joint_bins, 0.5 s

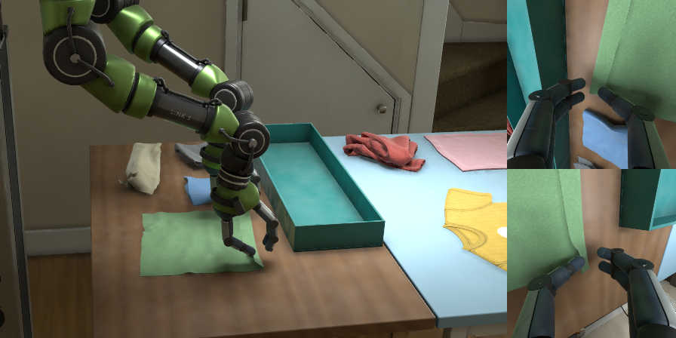R joints -3 -6 73 1 -82 2, 412 -206 40, 42 0 -91, 91 0 42, 18, tips 0 -18 145, 12 16 146, -12 17 146. L joints -35 6 59 9 -78 32, 418 5 39, 42 0 -91, -91 0 -42, 18, tips 0 18 145, 12 -17 146, -12 -17 147. Torso joints 835. Base. Camera 127 -1543 788, 18 90 -39, 98 -18 4

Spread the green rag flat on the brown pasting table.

128 116 145 129 110 129 61 128 123 128 128 132 128 128 132 128 123 117 147 135 109 132 60 128 133 128 128 123 128 128 123 128 128 128 128 128
